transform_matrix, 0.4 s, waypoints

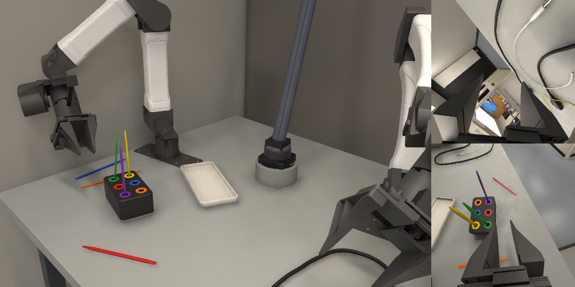R 329 -274 123, 33 70 -63, 94 -33 12, 27. L 359 303 115, 80 -24 -54, -15 81 -57, 75. Camera 816 430 482, -74 -55 -39, -60 80 0
right matrix: 0.124 0.937 0.327 0.329 0.633 -0.329 0.701 -0.274 0.764 0.120 -0.634 0.123; gripper: 0.027
left matrix: -0.576 -0.148 0.804 0.359 -0.542 0.805 -0.239 0.303 -0.612 -0.574 -0.544 0.115; gripper: 0.075

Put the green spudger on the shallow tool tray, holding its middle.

right matrix: -0.004 0.994 0.109 0.277 0.574 -0.087 0.814 -0.268 0.819 0.065 -0.570 0.100
